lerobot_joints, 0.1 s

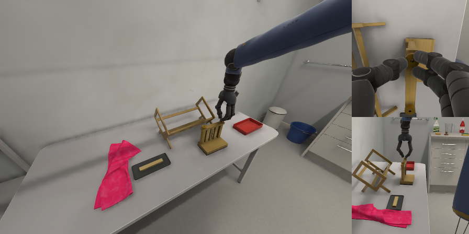R joints 133 14 -138 94 -52 39 -54, 829 -90 197, 0 0 -100, -77 -64 0, 8, tips 0 -16 177, 15 15 178, -15 14 178. Torso joints 509. Base. Camera 140 21 597, 81 23 -53, 27 -96 0
{"j1.pos": 132.7, "j2.pos": 13.9, "j3.pos": -138.4, "j4.pos": 93.6, "j5.pos": -51.7, "j6.pos": 39.0, "j7.pos": -54.4, "grip.pos": 5, "thumb_x.pos": 0.0, "thumb_y.pos": -16.1, "thumb_z.pos": 176.6, "index_x.pos": 15.2, "index_y.pos": 14.7, "index_z.pos": 177.8, "middle_x.pos": -15.2, "middle_y.pos": 14.0, "middle_z.pos": 177.8, "t1.pos": 509.4, "forward.pos": 0.0, "left.pos": 0.0, "turn_left.pos": 0.0}

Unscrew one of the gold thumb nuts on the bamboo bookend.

{"j1.pos": 134.6, "j2.pos": 11.8, "j3.pos": -143.0, "j4.pos": 94.8, "j5.pos": -45.1, "j6.pos": 40.0, "j7.pos": -77.0, "grip.pos": 8, "thumb_x.pos": 0.0, "thumb_y.pos": -16.3, "thumb_z.pos": 176.1, "index_x.pos": 15.2, "index_y.pos": 17.5, "index_z.pos": 180.1, "middle_x.pos": -15.2, "middle_y.pos": 20.2, "middle_z.pos": 179.8, "t1.pos": 508.6, "forward.pos": 0.1, "left.pos": -0.2, "turn_left.pos": 0.0}
